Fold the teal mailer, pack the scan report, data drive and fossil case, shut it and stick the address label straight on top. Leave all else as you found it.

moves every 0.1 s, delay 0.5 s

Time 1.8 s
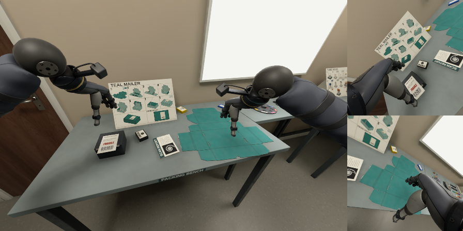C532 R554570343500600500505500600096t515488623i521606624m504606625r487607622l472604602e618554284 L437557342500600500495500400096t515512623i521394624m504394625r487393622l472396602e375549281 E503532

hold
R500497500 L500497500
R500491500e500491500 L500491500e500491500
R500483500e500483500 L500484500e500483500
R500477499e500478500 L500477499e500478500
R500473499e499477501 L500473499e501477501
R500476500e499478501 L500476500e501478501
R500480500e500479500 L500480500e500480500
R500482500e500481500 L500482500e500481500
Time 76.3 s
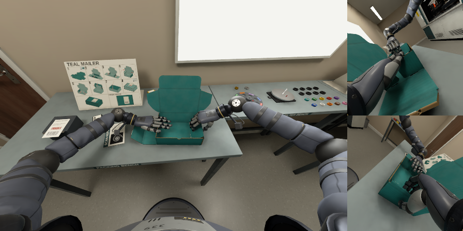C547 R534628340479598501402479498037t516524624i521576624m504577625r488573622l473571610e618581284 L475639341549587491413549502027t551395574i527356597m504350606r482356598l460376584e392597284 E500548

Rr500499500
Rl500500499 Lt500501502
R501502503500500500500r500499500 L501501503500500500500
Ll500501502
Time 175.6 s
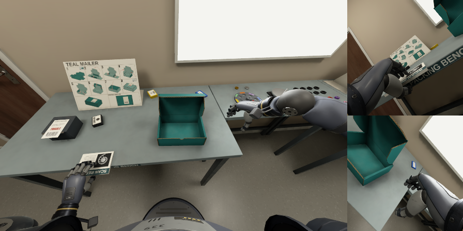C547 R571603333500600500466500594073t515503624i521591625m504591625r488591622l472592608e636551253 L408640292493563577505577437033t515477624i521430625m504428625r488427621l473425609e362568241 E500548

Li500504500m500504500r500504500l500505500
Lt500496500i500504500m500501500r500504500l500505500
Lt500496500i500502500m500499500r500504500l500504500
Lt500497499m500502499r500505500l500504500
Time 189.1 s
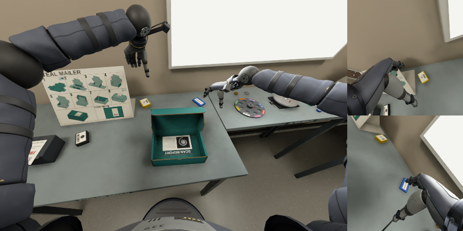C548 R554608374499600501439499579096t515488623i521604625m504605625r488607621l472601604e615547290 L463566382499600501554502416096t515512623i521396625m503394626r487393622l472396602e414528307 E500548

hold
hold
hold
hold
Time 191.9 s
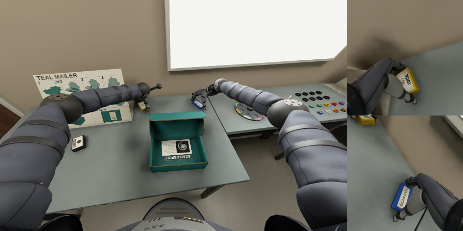C548 R543636400499600501439498579096t515488623i521604625m504605625r488607621l472601604e587568310 L450636395499600501554502416091t515507624i521403627m504399625r488399622l472399604e416563312 E500548

Rt500506500m500495500r500494500l500495502 Lt500496500i500499499m500505500r500504500l500502501
Rt500501500i500507498m500495500r500494500l500496501 Lt500496500m500505500r500504500l500503501
Rm500495500r500494500l500496501 Lt500496500i500496498m500505500r500504500l500505502
Rm500495500r500494500l500495501 Lt500496500i500491498m500505500r500504500l500505502
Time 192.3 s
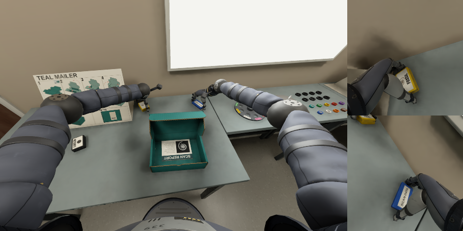C548 R543636399499600501439498579090t515495624i521598627m504602625r488602621l473595607e587568310 L450636395499600501554502416087t515504625i521402627m504402625r488401622l472401605e416563312 E500548

Rm500495500r500494500l499498500 Lt500501500m500505500r500504500l500506501
Rm500495500r500500501l499500499 Lm500505500r500504500l500505501
Rt500506501i500501500m500499500l499511496 Lt500494501i500499500m500501500r500499500l499496498
Rt500514502i500497501m500499500 Lt500485500i500504501r500498500
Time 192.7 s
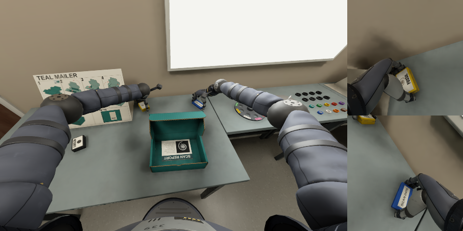C548 R543636399499600501439498579087t515497624i521600626m504596625r488595621l473588609e587568310 L450635395499600501554502416078t515500625i521405627m504408625r488406622l473407608e416563312 E500548

Rt500520502i500493502m500497500r500499500 Lt501479500i500507502m500502500
Rt500520501i500493502m500494500 Lt500484499m500506499
Rt500517500i500495501m500491500r500497500 Li500506501m500512499r500503500l500497499
Rr500496500 Lr500504500
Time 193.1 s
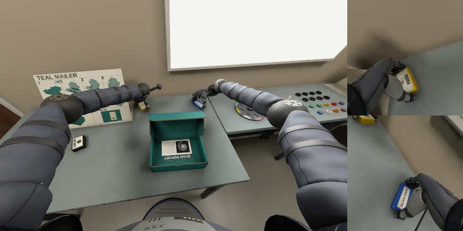C548 R543636399499600501439498579087t515495624i521602625m504593625r488594622l473584611e587568310 L450635395499600501554502416080t515500625i521398626m504412626r488410622l474416610e416563312 E500548

Lt499486500
Rt499516501i500497501 Lt499485499i500501500r500503500l499499500
R500499500r500496500 L500498500
R500494500 L500487500
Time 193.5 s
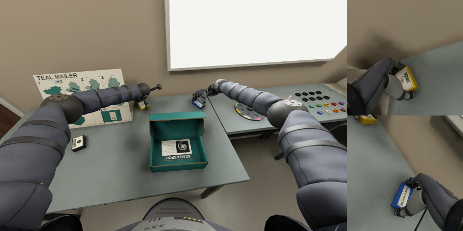C547 R543636399499600501439499579081t516501625i521598627m504595625r488595622l473591609e587567310 L450635395499600502554502416073t516493625i521403627m504408625r488407622l473411609e416563312 E500548

R500488500 L500473500
R500481500 L500459499
R500477499e505485500 L501450498e492474500
R500473499t498516501r501495501e505482501 L503445497e494471498
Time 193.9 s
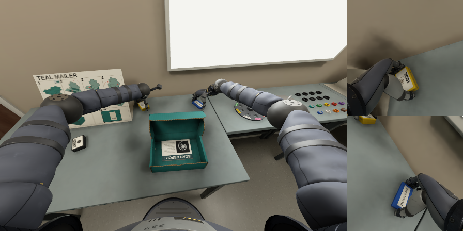C548 R543636399499600501439499579081t516500625i521598627m504595625r487595622l473591609e587567310 L450635395499600501554502416072t516494625i521405627m504409626r487409622l472409609e416563312 E500548

R500470500 L506446495e497471498
R501469500 L509447491t498485500r501503500
R503470500t497516500m501492500r500497500 L512448488
R509472500 L514449485
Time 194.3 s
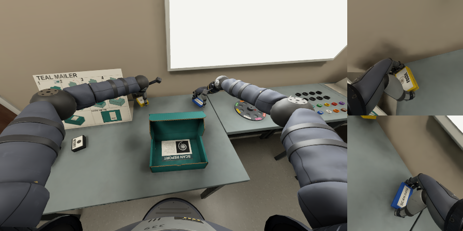C548 R543629399499600501439498579081t516500625i521597627m504595625r487595621l473591609e589563310 L450619395499600502554502416072t516494625i521405627m504409626r487409622l472409609e413555312 E500548

R515477500 L515449485e503474497
R521486500 L515450485e505474497
R522495499 L515452486e507476497
R519499500 L512461488t497485499e507480497
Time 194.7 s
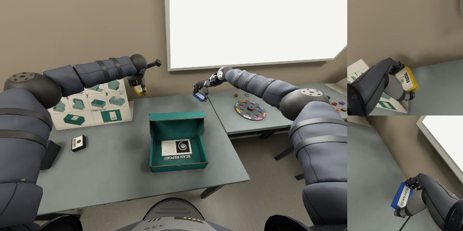C548 R543616399499600501439498579081t515500625i521597627m504595625r488595622l473591608e591556309 L453596391499600502554502416072t516494625i521405627m504409626r488409622l472409609e411543310 E500548

R515500500 L509470491
Rt500516501r500496500 L504484495
R502500500
hold
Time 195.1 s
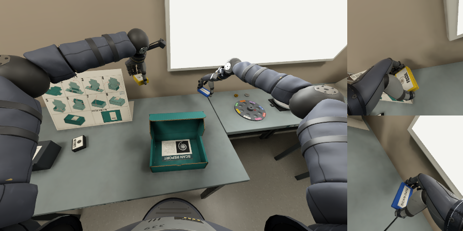C547 R551610400499600501439498579081t514500625i521597627m504595625r488595622l473591608e595554307 L460575385499600502554502416072t516494625i521405627m504409626r488409622l472409609e413533309 E500548

hold
hold
R500499499
Rr500495501
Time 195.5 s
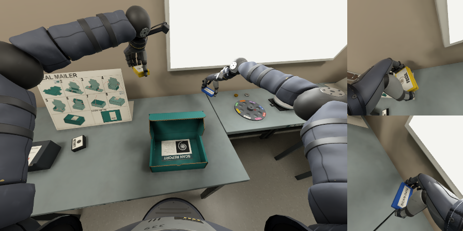C548 R555610400499600501439498579081t514500625i521597627m504595625r488595621l473591608e597554306 L462566382499600502554502416072t515494625i521405627m504409626r488409622l472409609e414529308 E500548

hold
hold
B496500500
Rr501496500 B484500502
B468500503
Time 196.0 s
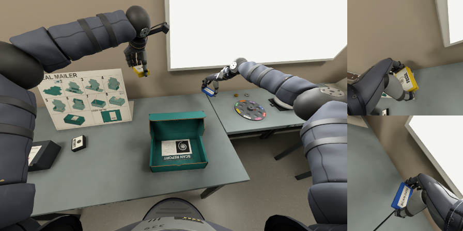C548 R555610399499600501439498579081t515500625i521597627m504595625r487595621l473592608e597554306 L462566383499600501554502416072t515494625i521405627m504409626r488409622l472409609e414529308 E500548

L501496493 B455500505
Lt499485499m501511499r499504500 B450500506
B452500506
L499496492 B460500504
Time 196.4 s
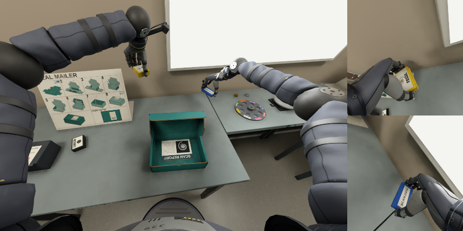C548 R555610399499600501439499579081t515500625i521597627m504595625r487595622l473592608e597554304 L462567382499600501554502416072t515494625i521405627m504409626r488409622l472409609e414529306 E500548

B473500503
hold
hold
hold
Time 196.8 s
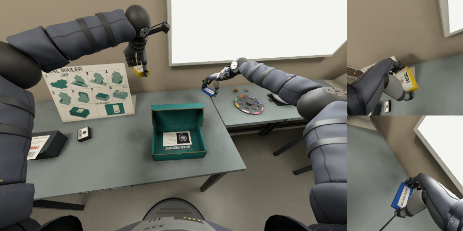C548 R555610397499600501439499579081t515500625i521597627m504595625r488595622l473592608e598553300 L462567380499600501554502416072t515494625i521405627m504409626r487409622l472409609e413528302 E500548

hold
hold
hold
hold
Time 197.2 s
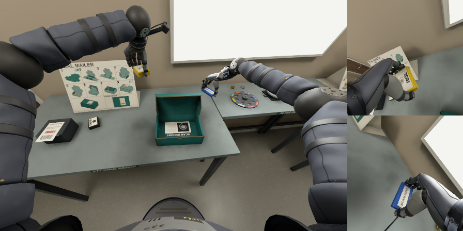C547 R555610400499600502439498579081t515500625i521597627m504595625r488595622l473592608e597554307 L462566383499600502554502416072t515494625i521405627m504409626r487409622l472409609e415529309 E500548

hold
hold
hold
R499497485500502500500
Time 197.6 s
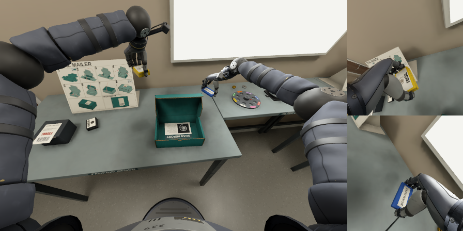C547 R555609400499600502439498579081t515500625i521597627m504595625r488595622l473592608e597554307 L462566383499600502554502416072t515494625i521405627m504409626r487409622l472409609e415529309 E500548

R498499471500503500500
R498500459500505500500
R497500450500506500500e535484472
R496500445500506500500e534484468
